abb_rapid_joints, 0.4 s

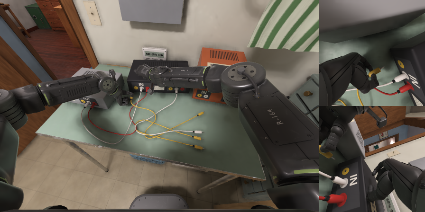R joints 91 6 -116 63 9 -13 71, 696 96 103, 61 13 -78, 38 82 43, 16, tips 9 19 89, 14 58 91, 5 37 62, -8 34 55, -18 33 50. L joints 83 44 -101 86 89 -51 146, 599 145 33, 31 -80 -52, 0 -55 84, 2, tips 16 -28 90, 16 -48 92, 6 -38 53, -8 -35 47, -19 -36 43. Torso joints 740. Base. Head 0 50. Camera 128 0 528, 64 0 -77, 0 -100 0
T_ROB_R: MoveAbsJ [90.6,6.0,-116.4,62.7,9.1,-13.0,70.5], vmax, fine, tool0;
T_ROB_R: g_MoveTo 16.0;
T_ROB_R: Set_thumb [8.9,18.7,89.1];
T_ROB_R: Set_index [14.4,57.6,91.3];
T_ROB_R: Set_middle [4.8,36.9,62.2];
T_ROB_R: Set_ring [-8.0,33.6,55.1];
T_ROB_R: Set_little [-17.8,32.9,49.9];
T_ROB_L: MoveAbsJ [82.8,43.6,-100.7,86.4,89.1,-51.0,145.7], vmax, fine, tool0;
T_ROB_L: g_MoveTo 1.8;
T_ROB_L: Set_thumb [15.8,-28.4,90.1];
T_ROB_L: Set_index [15.8,-47.5,91.6];
T_ROB_L: Set_middle [5.6,-38.0,52.8];
T_ROB_L: Set_ring [-8.2,-35.1,47.0];
T_ROB_L: Set_little [-18.5,-35.5,42.6];
Set_torso [739.9];
Set_base [0.0,0.0,0.0];
Set_head [-0.1,50.0];

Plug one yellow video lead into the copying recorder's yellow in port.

T_ROB_R: MoveAbsJ [87.9,6.5,-113.5,62.4,6.2,-13.5,70.6], vmax, fine, tool0;
T_ROB_R: g_MoveTo 22.6;
T_ROB_R: Set_thumb [16.5,12.4,90.2];
T_ROB_R: Set_index [14.4,57.5,91.3];
T_ROB_R: Set_middle [4.7,37.0,62.4];
T_ROB_R: Set_ring [-8.1,33.5,54.5];
T_ROB_R: Set_little [-17.5,33.0,49.2];
T_ROB_L: MoveAbsJ [82.8,43.5,-100.6,86.1,89.3,-51.1,145.5], vmax, fine, tool0;
T_ROB_L: g_MoveTo 0.0;
T_ROB_L: Set_thumb [17.7,-44.3,81.1];
T_ROB_L: Set_index [18.8,-32.8,82.8];
T_ROB_L: Set_middle [5.6,-38.0,52.7];
T_ROB_L: Set_ring [-8.3,-35.2,46.9];
T_ROB_L: Set_little [-18.3,-35.5,42.5];
Set_base [0.1,0.0,0.0];
Set_head [0.0,50.0];
